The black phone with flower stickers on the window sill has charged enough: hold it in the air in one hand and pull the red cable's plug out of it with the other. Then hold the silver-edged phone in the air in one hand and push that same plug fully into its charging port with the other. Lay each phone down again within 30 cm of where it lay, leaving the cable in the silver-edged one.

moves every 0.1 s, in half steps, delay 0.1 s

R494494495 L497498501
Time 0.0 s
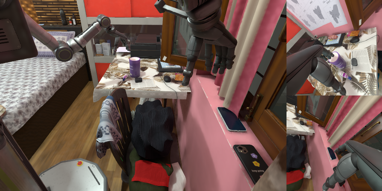C533 R540551358500600500576500565114t518487647i525624648m505625649r485625645l467623622e492458268 L458594548499600500424499435114t518513647i525376648m505376649r485375645l467377622e371577495

hold
Ri501500500r500488501l500497501
Ri502500500m502500500r500451492l502474508
Ri503500500r502430465l507437495
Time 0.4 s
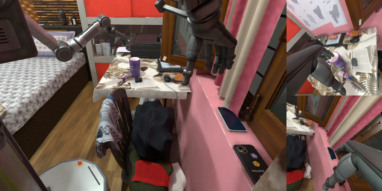C533 R540551358500600500576500565114t518487647i526624649m505625649r485618645l467620624e492458268 L458594549499600500424499435114t518513647i525376648m505376649r485375645l467377622e371577495

Rm502500500r503440437l509428462 L496498498
Rr503472444l505454445
Rm501500500l502486455
Rl500502483
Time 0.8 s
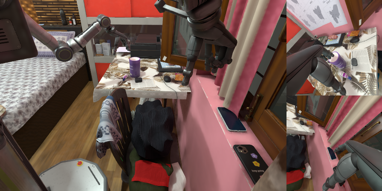C533 R540551358500600500576500565114t518487647i528624648m507625649r488548583l474545583e492458268 L458594548499600500424499435114t518513647i525376648m505376649r485375645l467377622e371577495

R495496496i500499500r500500498l501501493
Rt500503501i500496501m500496500r500500499 L502496495501506498500t500497501i500504501m500504500r500504500l500503501
R500496496501502498500t500504501m500498500r500500499 L512490483499514497500t500493501i500507501m500507500r500507500l500505503
R504496495502504496500t500515504i500492503m500493501r500500497l500500497 L524482465498526495500t500490501i500510501m500510500r500510500l500507504
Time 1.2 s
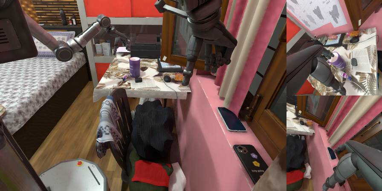C533 R540551358500600500576500565114t518488647i528622649m508623649r488548579l475547571e492458268 L458594548500600500423500436114t518511647i525379649m505378649r485377645l467379623e371577495

R509496495504506495500t500501500i500499500m500498500r500500499l500499500 L536474448499536493500t500489500i500510500m500511500r500511500l500506503
R511498494504508495500t500504501i500499500m500498500 L543468438500544489500t500490500i500510500m500511500r500511500l501506503
R514498493504510495500t500509501i500497500m500496500r500500498l501500499 L547464433501546487500t500490500i500510500m500511500r500511500l500505502
R515498496504510495500t500497499i500502499m500500499r500500501l501500500 L545462433501548487500t500489500i500510500m500511500r500511500l500506502
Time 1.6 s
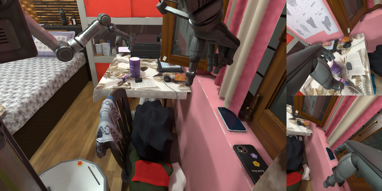C533 R542551357502600502578497563106t518495649i528618650m507619649r488548578l474546571e491464266 L464590540503600500412503452088t518498648i525392650m505391649r485391645l467388628e373577494

R516500498502510495500t500495499m500501500 L544460430501548487500t500489500i500510500m500511500r500511500l500509502
R518500499502510495500 L542458431502548486500t500490500i500509500m500511500r500511500l500510501
R519502502502512495500i500501500l500500501 L543456429503548484500t500490500i500510500m500511500r500511500l500510500
R520502500502512495500 L541456428504548482500t500491500i500510500m500511500r500511500l500510500
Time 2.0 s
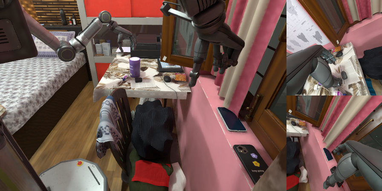C533 R546551357505600503581494558110t518492648i528620649m507620649r488548578l475546571e491475262 L472584529510599499403510477063t518485648i525404650m505405649r485405645l467399630e376576493

R521502503502512495500 L541456428502548481500t500491500m500505500r500505500l500510500
R522502505503512493500 L538454429502548481500t500492500i500506500m500505500r500505500l500506500
R522502505503512493500 L538452429504548480500t500497500i500505500m500504500r500504500l500505500
R524504506502512495500 L537452427505546478500t500497500l500504500
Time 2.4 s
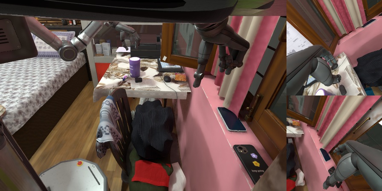C533 R550552358508600504585491552110t518492648i528620649m507620649r488548578l475546571e492488261 L479577517519598497402519503043t518474648i525414650m505414649r485413645l467410630e380575491

R524504506502512495500 L538452425505546478500t500495499i500505499l500503500
R525506509502512495500 L538452425503544477500t500498500i500500499
R525506509501514492500 L539452423503546477500
R526506511501514492500 L539450423502546477500i500498500
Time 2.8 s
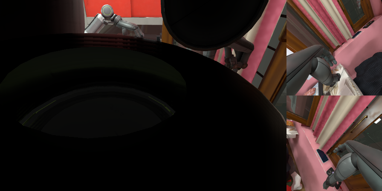C533 R554553359511599505588488546110t518492648i528620649m507620649r488548578l475546571e493500263 L486570505530595494409530529036t518471648i525418649m505417649r485416645l467413630e385574489

R526506511501514492500 L539450423504544476500
R527504512501514492500 L539452423502544475500
R529504513501514492500 L539450423503544473500
R529504513501516492500 L536450424503544473500
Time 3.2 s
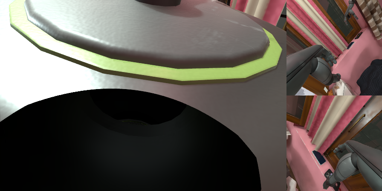C533 R560555361515599505591484539110t518492648i528620649m507620649r488548578l475546571e495513267 L493562492540591487424541550038t518472648i525416649m505417649r485416645l467413630e391571486

R531504514501516492500 L535450426503542473500
R531504514501518492500 L534450428506542472500
R533504515501518492500 L533450427506542472500
R532504516501518492500 L532450429505540469500
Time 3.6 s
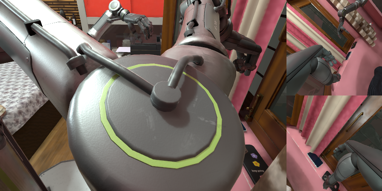C533 R565556363520598504593480531110t518492648i528620649m507620649r488548579l475546571e497525273 L500554480549585479445549567038t518472648i525416649m505417649r485416645l467413630e398568484

R532504516501518492500 L529450430505540469500
R532504516501518492500 L528450432506540468500
R532502516501518492500 L525450434506538468500
R530502516501520492500 L525450434506538468500
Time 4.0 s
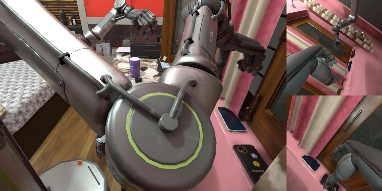C533 R571557365524597503595476521110t518492648i528620649m507620649r488548578l475546571e498535282 L506546468557576470470554579038t518472648i525416649m505417649r485416645l467413630e405563481

R528502515501520492500 L522450435506538468500
R527502514501520492500 L524450436507538466500
R527502514503518493500 L522452435505536465500
R527502514503518493500 L521452437505536465500
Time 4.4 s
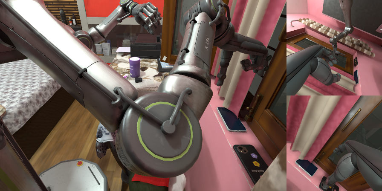C533 R577558368528596501596472511110t518492648i528620649m507620649r488548579l475546571e500544291 L510538457563566459497554584038t518472648i525416649m505417649r485416645l467413630e411558478

R525502513501518492500 L520454436505536465500
R525502513501520492500 L520456436505536465500
R522502514501520492500 L520458436505536465500
R518502513501518492500 L516464444506532468500
